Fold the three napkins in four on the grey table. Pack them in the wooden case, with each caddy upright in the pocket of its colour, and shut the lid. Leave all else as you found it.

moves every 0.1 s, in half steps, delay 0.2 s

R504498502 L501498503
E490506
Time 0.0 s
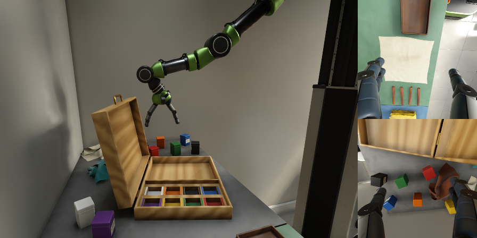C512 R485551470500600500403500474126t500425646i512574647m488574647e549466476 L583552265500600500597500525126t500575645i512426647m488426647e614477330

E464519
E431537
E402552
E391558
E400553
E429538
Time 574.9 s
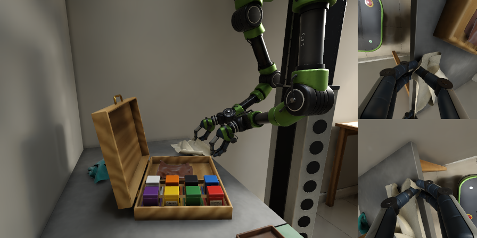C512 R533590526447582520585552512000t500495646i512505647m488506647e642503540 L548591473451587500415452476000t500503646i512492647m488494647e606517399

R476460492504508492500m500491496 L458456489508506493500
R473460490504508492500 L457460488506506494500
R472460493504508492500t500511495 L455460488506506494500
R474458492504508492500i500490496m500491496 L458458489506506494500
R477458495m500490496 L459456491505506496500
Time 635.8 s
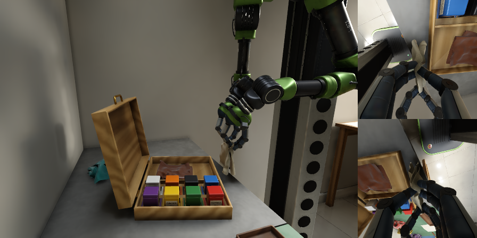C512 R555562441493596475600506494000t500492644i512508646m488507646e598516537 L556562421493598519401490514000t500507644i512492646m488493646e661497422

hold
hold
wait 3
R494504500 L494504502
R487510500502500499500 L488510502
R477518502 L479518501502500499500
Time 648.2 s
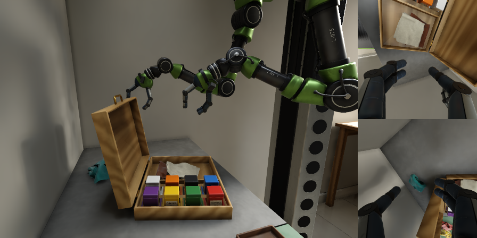C512 R453531483467593482595531491069t500456646i512543647m488542646e566513514 L519529438461591515408464484045t500532646i512470647m488469647e632513400

R502566499e502558499 L502566499e502558499
R502566499e503560501 L503568501e502558499
R503560501e500560500 L503562501e500558500
R503558501e500558500 L503560501e500558500
R503556501e500558500 L502556499e498558501
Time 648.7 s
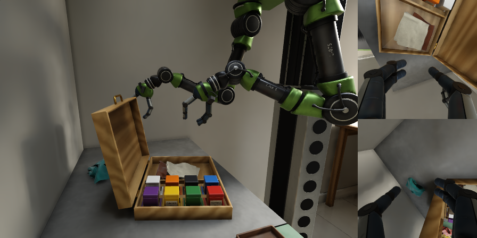C512 R453544483468593482595531491069t500456646i512543647m488542646e566523514 L519541438461591515408464484045t500532646i512470647m488469647e632523400

R503554501e500558500 L502556499e498558501
R502556499e498558501 L502556499e498558501
R502556499e498558501 L503556501e498558501
R502556499e497558499 L503554501e498558501
R501554502e497558499 L503554501e498558501
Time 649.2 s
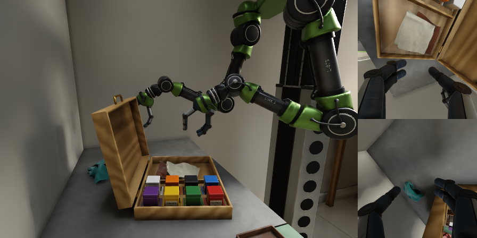C512 R453555483468593482595531491069t500456646i512543647m488542646e567535514 L519553438461591515408464484045t500532646i512470647m488469647e632534400

R501548502e496556499 L503548501e496560501
R501536502e496550499 L502538499e494554502
hold
hold
hold
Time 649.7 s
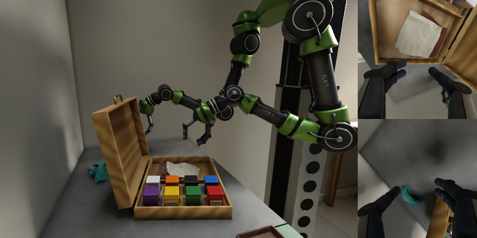C512 R453565483467593482595531491069t500456646i512543647m488542646e566546514 L519562438461591515408464484045t500532646i512470647m488469647e632545400

hold
R502502499
R490504497496500499500
R474510492493500498500
R452516485486498496500
R437524478482498496500t500501500i500499500m500499500 L501500502
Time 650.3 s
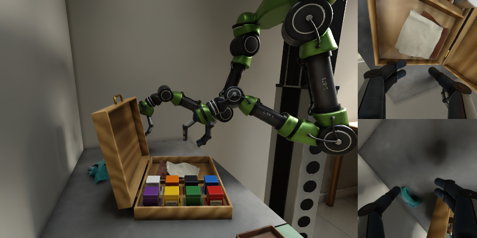C512 R452566483468593481595531491069t500456646i512543647m488542646e566548514 L519563438461591515408464484045t500532646i512470647m488469647e632548401

R429528472477498495500m500499500
R425532469475498494500
R426534465475498494500
R429536462475498494500
R433536454477500495500i500499500
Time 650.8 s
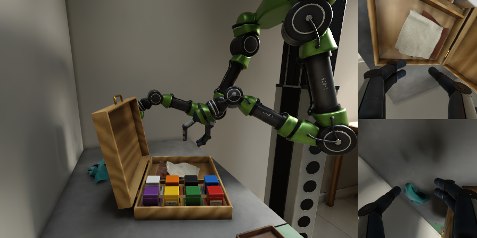C512 R440571478471591469596526488068t500457646i512542647m488542646e556544513 L519563438461591515408464484045t500532646i512470647m488469647e631548401

R439538449477500495500
R446538443477502495500t500504500i500497500m500497500
R453538438479500495500t500500499i500499500m500499500
R463534443482500496500t500501500
R472526452486500496500t500499500
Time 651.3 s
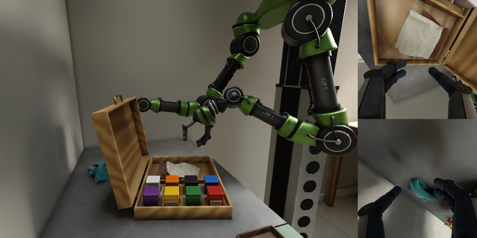C512 R427578468475586455597520485065t500459646i512541647m488541647e543537511 L519563438461591515408464484045t500532646i512470647m488469647e632548401

R485516469
hold
hold
hold
hold
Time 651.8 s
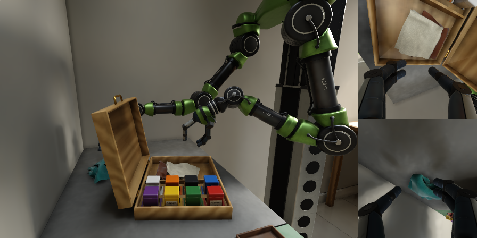C512 R422583461477583449597517484065t500458646i512540647m488540647e536530508 L519563438461591515408464484045t500532646i512470647m488469647e632548401

R499502496
R497506492
R494512483
R494518477502498499500
R492520471
R492522471504498499500
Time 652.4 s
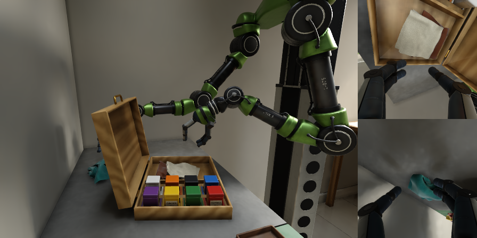C512 R421584459477582448597517483065t500458646i512540647m488540647e535529507 L519563438461591515408464484045t500532646i512470647m488469647e632548401

R491522469
R492522471504498499500
R493518475
R495514480
hold
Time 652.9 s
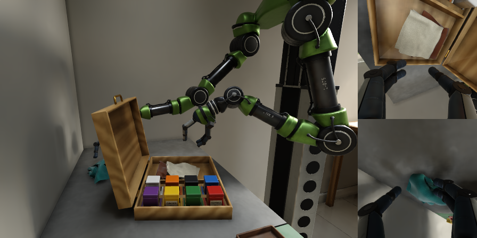C512 R419589453478584450598517485065t500458646i512540647m488540647e529524503 L519563438461591515408464484045t500532646i512470647m488469647e632548400

hold
hold
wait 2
R502498499t500502500i500499500m500498500
R502500499t500507500i500495500m500495500
Rt500505500
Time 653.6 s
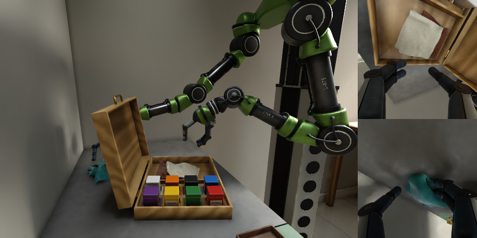C512 R418590451478584450598517486065t500458646i512540647m488540647e526520501 L519563438461591515408464484045t500532646i512470647m488469647e632548400

R502500499t500505500i500495500m500495500
Rt500504500i500495500m500495500
R504498499502500499500t500504500i500497500m500497500
R504498499i500497500m500497500
R503500497t500503500i500498500
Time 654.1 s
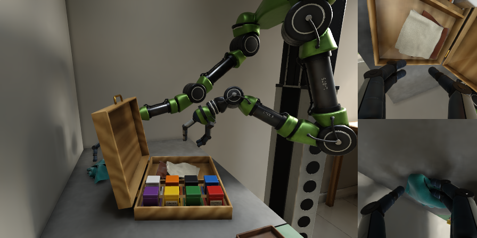C512 R418591451478584450598516486052t500465646i512534647m488534647e526519501 L519563438461591515408464484045t500532646i512470647m488469647e632548400

Rt500508498i500493499m500494499
Rt500505500i500495500m500495500
Rt500505500i500495500m500495500
R504498499t500503501i500496501m500496501
R504500499t500504500i500495500m500495500
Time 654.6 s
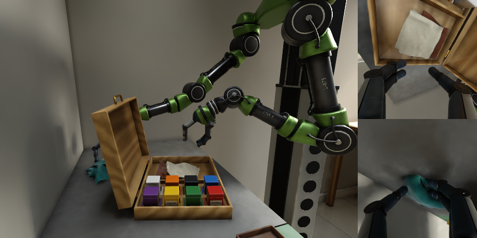C512 R418591450479585451598516486039t500472645i512528646m488529646e525518500 L519563438461591515408464484045t500532646i512470647m488469647e632548400

Rt500505500i500495500m500495500
R502500499t500505500i500494500m500495500
R502500499t500505500i500494500m500495500
Rt500505500i500495500m500495500
R504500499t500505500i500494500m500495500
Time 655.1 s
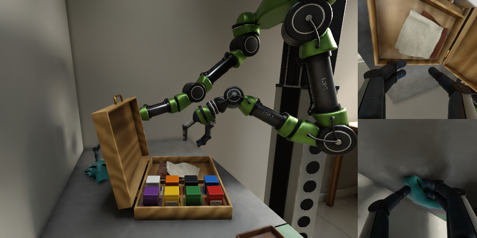C512 R418591450479584451598516486027t500478645i512522647m488522647e525518500 L519563438461591515408464484045t500532646i512470647m488469647e632548400

Rt500505500i500494500m500495500
R504498499t500505500i500494500m500495500
R504498499t500505500i500495500m500495500
Rt500505500i500494500m500495500
R504500499t500505500i500494500m500495500
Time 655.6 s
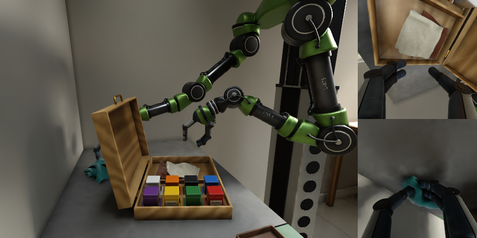C512 R418592450479584451598516486013t500485645i512514647m488516647e525517500 L519563438461591515408464484045t500532646i512470647m488469647e632548400

Rt500505500i500494500m500494500
R502498499t500505500i500494500m500494500
R502498499t500506499i500494499m500493499
Rt500502499i500493499m500491498
Rt500505498i500495498m500494498
